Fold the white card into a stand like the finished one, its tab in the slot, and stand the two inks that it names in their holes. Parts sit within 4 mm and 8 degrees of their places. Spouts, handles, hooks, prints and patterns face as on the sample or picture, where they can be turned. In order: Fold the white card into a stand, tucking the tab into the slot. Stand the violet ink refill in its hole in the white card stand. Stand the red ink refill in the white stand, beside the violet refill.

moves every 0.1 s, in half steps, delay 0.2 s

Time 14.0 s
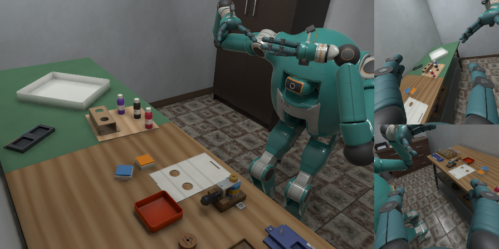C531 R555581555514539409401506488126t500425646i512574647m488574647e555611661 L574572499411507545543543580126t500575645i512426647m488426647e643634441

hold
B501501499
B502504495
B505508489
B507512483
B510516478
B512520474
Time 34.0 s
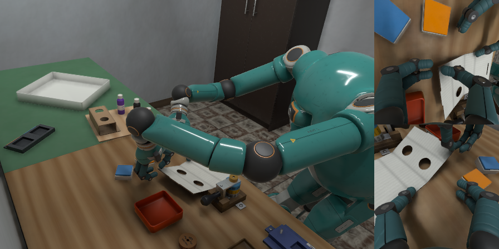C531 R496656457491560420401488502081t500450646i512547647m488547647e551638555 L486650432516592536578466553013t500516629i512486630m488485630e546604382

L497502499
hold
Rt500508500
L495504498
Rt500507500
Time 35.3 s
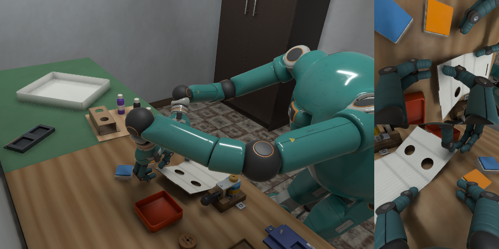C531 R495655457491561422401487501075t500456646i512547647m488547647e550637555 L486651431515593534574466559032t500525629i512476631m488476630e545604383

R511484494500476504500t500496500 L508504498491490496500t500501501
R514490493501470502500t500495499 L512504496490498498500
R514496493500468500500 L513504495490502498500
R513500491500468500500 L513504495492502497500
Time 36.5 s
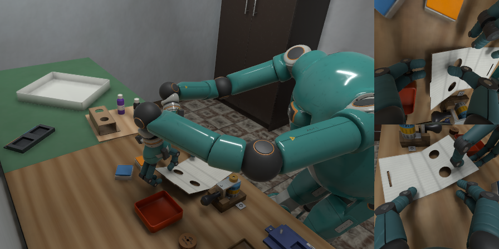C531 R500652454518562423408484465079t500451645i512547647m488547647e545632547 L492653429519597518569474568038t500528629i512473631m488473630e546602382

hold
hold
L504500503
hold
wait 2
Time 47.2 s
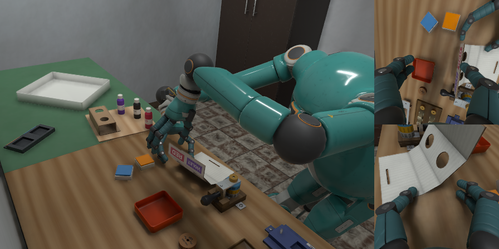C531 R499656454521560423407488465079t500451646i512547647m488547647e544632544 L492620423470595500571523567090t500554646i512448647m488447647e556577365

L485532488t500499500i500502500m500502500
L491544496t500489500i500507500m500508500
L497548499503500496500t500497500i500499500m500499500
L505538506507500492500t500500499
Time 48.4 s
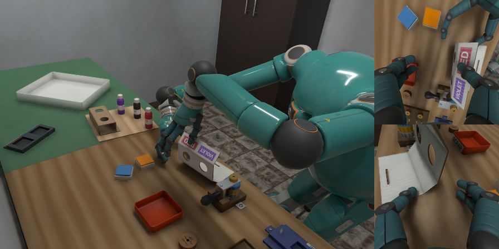C531 R499656454521560422407488466079t500451645i512547647m488547647e544632544 L505628436482598512572505569083t500550645i512450647m488450647e555581366

Rt500496501 L515530519516500483500t500502501
L516536519516500483500
L519542519516500483500t500502501
L521552523515500485500t500502500
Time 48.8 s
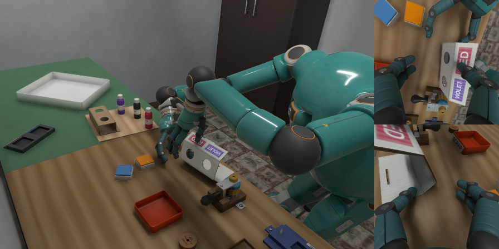C531 R499656454521560423407488465079t500451645i512547647m488547647e544632544 L509633439493597522572490568084t500551646i512450647m488450647e555585365

L522560525511500487500
L524568524510500488500
L523570522507500492500
L515546515504500495500
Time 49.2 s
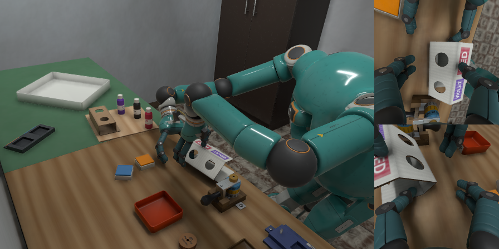C531 R499656454521560422407488465079t500451645i512547647m488547647e544632544 L515644445503595531570476567086t500553646i512450647m488450647e555593365

L503518505t500499500
hold
Lt500498500
hold
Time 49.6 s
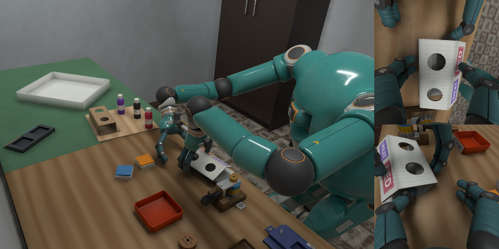C531 R499656454521560423407488465079t500451645i512547647m488547647e544632544 L517650447505594533570473566086t500553646i512450647m488450647e555596365

hold
Lt500498500
hold
L497500499504500495500t500499500i500507500m500507500
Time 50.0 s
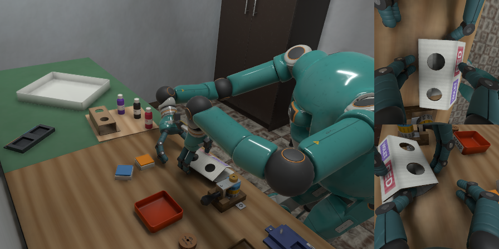C531 R499656454521560422407488465079t500451645i512547647m488547647e544632544 L517650447505594533570473566085t500552646i512450647m488450647e555596365

L496496500513500486500t500498500i500501500m500501500
L496496500518500482500t500494500i500503500m500503500
L496496502513500486500
Lt500493500i500503500m500503500
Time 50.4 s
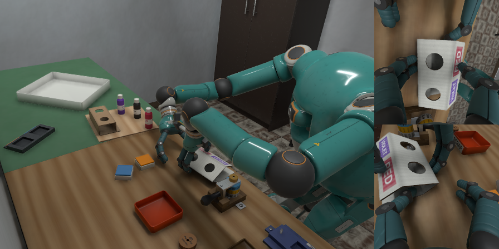C531 R499656454521560423407488465079t500451645i512547647m488547647e544632544 L517648447514590542567460563079t500549645i512453647m488453647e555598364

L499502503497500504500i500505500m500504500
Rt500496500 L500504504489500510500t500494500i500507500m500504500
L500506504485500515500t500493500i500508500m500505500
L501506506484500517500t500492500i500509500m500506500e493478508
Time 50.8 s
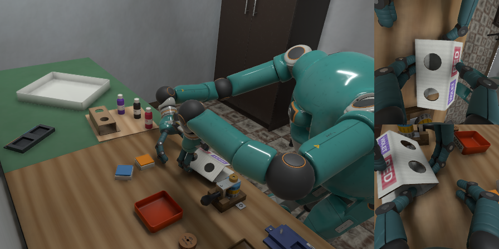C531 R499656454521560423407488465079t500451645i512547647m488547647e544632544 L517648447511592538568465565075t500547645i512454647m488455647e555598364

L503504505484500517500t500491500i500510500m500506500
Rt500497501 L504502507485500515500t500489499i500511499m500508499
L506500511485500515500t500488499i500512499m500508499
L508500512484500517500t500487499i500513499m500509499
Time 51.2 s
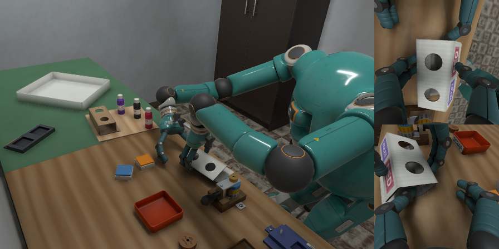C531 R499656454521560423407488465079t500451645i512547647m488547647e544632544 L518649448500596529571480568071t500544646i512455647m488457647e554594366

L510500515482500518500t500487499i500514499m500510500
L514500518479500520500i500515498m500511499
L518500522478502523500
L516502521481502519500t500492499i500510499m500508499
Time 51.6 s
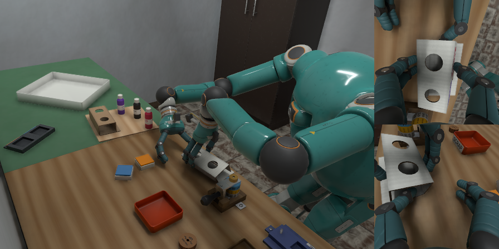C531 R499656454521560423407488465079t500451645i512547647m488547647e544632544 L520649450487598515572499569066t500541646i512457647m488459647e551591370

L509500513t500494499i500507500m500505500
Rt500497501 L501500506497500504500t500497500i500505500m500504500
Lt500498500i500505500m500503500
Lt500497500i500507500m500505500
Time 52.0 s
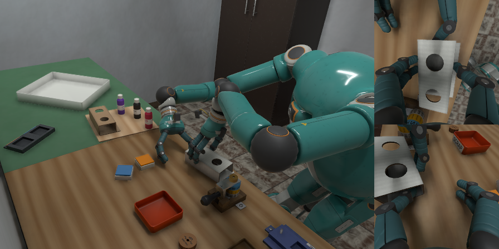C531 R499656454521560423407488465079t500451645i512547647m488547647e544632544 L523649452478597507572512569067t500541645i512457647m488458647e549590374

Lt500492499i500509499m500507499
Lt500487498i500513499m500511499
Lt500484498i500515499m500513499
L495500503502506499500
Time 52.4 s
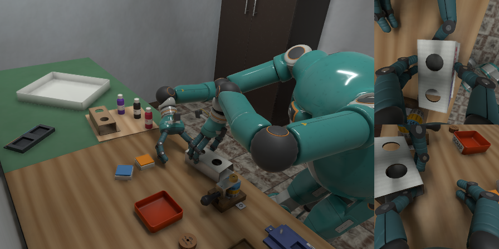C531 R499656454521560423407488465079t500451645i512547647m488547647e544632544 L523649452477597507572512569068t500542645i512457647m488458647e549590374

Rt500497501 L491500505504518495500t500489499i500511499m500510499
L488502506505526493500t500494499i500508499m500507499
R501540502 L487504509505530493500t500497500i500506500m500504500
L487504509504530495500t500498500i500504500m500502500
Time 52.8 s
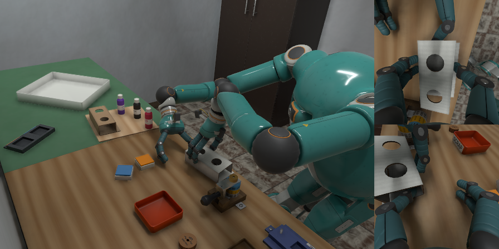C531 R499656454521560423407488465079t500451645i512547647m488547647e544632544 L522649453481598511578509561063t500540645i512459647m488460647e549590373

L486504507502528499500t500499500i500504500m500501500
L488504506499522503500t500496500i500506500
Lt500492499i500511499m500503500
Lt500486498i500515498m500506499
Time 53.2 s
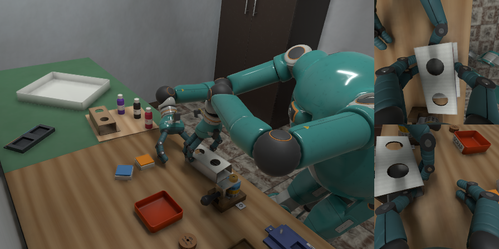C531 R499656454521560423407488465079t500451645i512547647m488547647e544632544 L520650454484598515588507546069t500544646i512455647m488460647e550591373

Lt500481497i500519498m500510499
Li500518498m500508499
Rt500497502 Lt500487499i500513499m500506500
Lt500493500i500510500m500503500
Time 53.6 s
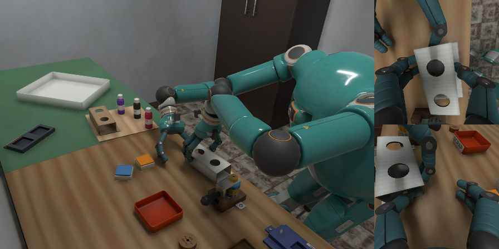C531 R499656454522560423407488465079t500451645i512547647m488547647e544632544 L520650453484598515589508545062t500539645i512457647m488462646e550591373

Lt500497500i500508500m500501500
L495502507500508500500t500499500i500506500m500499500
Rt500497500 L494504510499516503500t500499500i500505500m500498500
L493506513498518505500t500498500m500498500
